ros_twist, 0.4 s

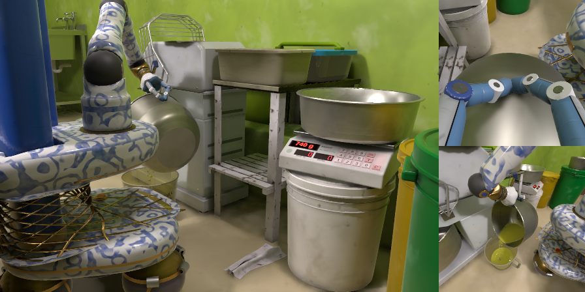R 391 205 559, -5 -86 -51, -86 30 -42, 0, tips 0 -6 141, 6 2 142, -9 4 148. Camera -414 -1027 769, 64 72 -26, 75 -66 1

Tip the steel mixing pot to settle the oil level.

twist: {linear: {x: -0.001, y: -0.008, z: -0.003}, angular: {x: 0.03, y: -0.01, z: 0.00}}
gripper: {position: 0.011}
thumb: {thumb_x: 0.000, thumb_y: 0.000, thumb_z: 0.000}
index: {index_x: 0.000, index_y: 0.000, index_z: 0.000}
middle: {middle_x: 0.000, middle_y: 0.000, middle_z: 0.000}
